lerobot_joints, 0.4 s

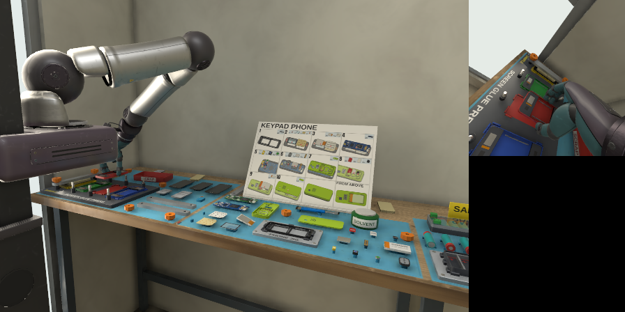R joints 31 75 62 113 -69 23 -25, 405 228 880, 0 0 -100, 3 100 0, 50, tips 15 14 124, 24 79 125, 6 79 125, -11 42 57, -22 41 52. Torso joints 765. Base. Camera -368 -639 1130, 89 43 -17, 44 -90 2
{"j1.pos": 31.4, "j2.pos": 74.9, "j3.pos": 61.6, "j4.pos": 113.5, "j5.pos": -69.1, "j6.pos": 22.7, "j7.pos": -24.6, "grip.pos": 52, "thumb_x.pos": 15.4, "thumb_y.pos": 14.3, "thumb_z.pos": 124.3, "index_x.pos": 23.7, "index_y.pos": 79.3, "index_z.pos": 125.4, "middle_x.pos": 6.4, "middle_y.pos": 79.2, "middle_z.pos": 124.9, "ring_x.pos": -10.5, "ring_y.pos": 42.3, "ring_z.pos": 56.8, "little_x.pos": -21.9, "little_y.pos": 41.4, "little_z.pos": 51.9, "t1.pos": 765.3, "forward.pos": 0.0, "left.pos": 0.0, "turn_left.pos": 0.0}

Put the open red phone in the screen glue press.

{"j1.pos": 29.1, "j2.pos": 77.2, "j3.pos": 57.2, "j4.pos": 113.2, "j5.pos": -72.1, "j6.pos": 19.3, "j7.pos": -25.2, "grip.pos": 37, "thumb_x.pos": 15.2, "thumb_y.pos": 22.8, "thumb_z.pos": 123.6, "index_x.pos": 23.6, "index_y.pos": 75.2, "index_z.pos": 125.2, "middle_x.pos": 6.3, "middle_y.pos": 75.3, "middle_z.pos": 124.2, "ring_x.pos": -10.7, "ring_y.pos": 42.6, "ring_z.pos": 56.4, "little_x.pos": -21.2, "little_y.pos": 40.5, "little_z.pos": 52.7, "t1.pos": 765.4, "forward.pos": 0.0, "left.pos": -0.1, "turn_left.pos": 0.0}
